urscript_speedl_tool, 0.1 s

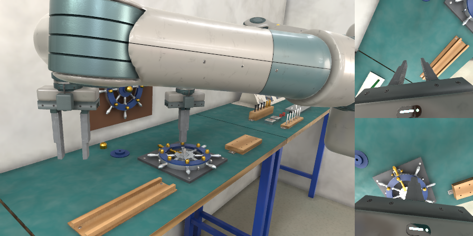R 34 353 917, 0 100 0, 94 0 33, 0. L -245 296 634, 0 100 0, 100 0 8, 48. Base. Camera 1186, 1 29 96, 100 -4 0

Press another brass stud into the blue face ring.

speedl(in_tool([-0.085, 0.127, 0.005, 0.00, 0.00, 0.00]), a=5) # right
rq_move(255) # right
speedl(in_tool([-0.001, 0.005, -0.005, 0.00, 0.00, 0.00]), a=5) # left
rq_move(159) # left
set_base([0.000, 0.000, 0.00])
